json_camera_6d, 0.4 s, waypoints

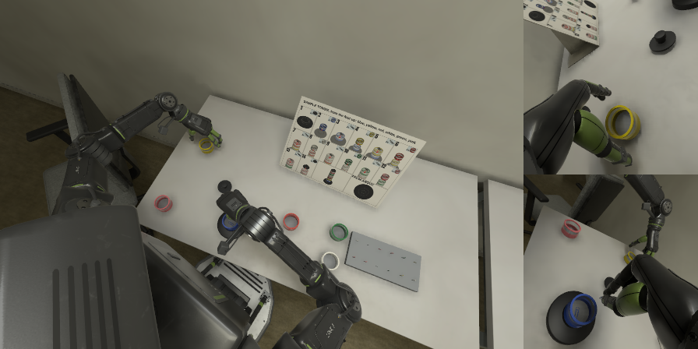R -112 121 776, -12 31 94, -67 -72 15, 0, tips 15 39 124, 17 50 125, 7 45 63, -10 42 56, -22 42 51. L -237 -139 983, 1 43 90, -98 -18 9, 96, tips 15 12 123, 24 -106 124, 6 -106 125, -10 -40 66, -21 -39 60. Base. Camera 877, 0 -44 -90
{"right": {"position": [-0.112, 0.121, 0.776], "rotation": [-0.730, 0.615, -0.298, -0.673, -0.724, 0.154], "gripper": 0.000, "thumb": [0.015, 0.039, 0.124], "index": [0.017, 0.050, 0.125], "middle": [0.007, 0.045, 0.063], "ring": [-0.010, 0.042, 0.056], "little": [-0.022, 0.042, 0.051]}, "left": {"position": [-0.237, -0.139, 0.983], "rotation": [-0.204, 0.885, -0.419, -0.979, -0.181, 0.094], "gripper": 0.096, "thumb": [0.015, 0.012, 0.123], "index": [0.024, -0.106, 0.124], "middle": [0.006, -0.106, 0.125], "ring": [-0.010, -0.040, 0.066], "little": [-0.021, -0.039, 0.060]}, "base": [0.000, 0.000, 0.000]}

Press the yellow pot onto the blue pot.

{"right": {"position": [-0.110, 0.137, 0.795], "rotation": [-0.730, 0.615, -0.298, -0.673, -0.724, 0.154], "gripper": 0.000, "thumb": [0.017, 0.051, 0.120], "index": [0.019, 0.040, 0.122], "middle": [0.007, 0.045, 0.063], "ring": [-0.010, 0.043, 0.056], "little": [-0.021, 0.041, 0.051]}, "left": {"position": [-0.238, -0.133, 0.990], "rotation": [-0.204, 0.885, -0.419, -0.979, -0.181, 0.094], "gripper": 0.074, "thumb": [0.015, -0.006, 0.124], "index": [0.024, -0.093, 0.125], "middle": [0.006, -0.093, 0.125], "ring": [-0.010, -0.040, 0.065], "little": [-0.021, -0.039, 0.060]}, "base": [0.000, 0.000, 0.000]}
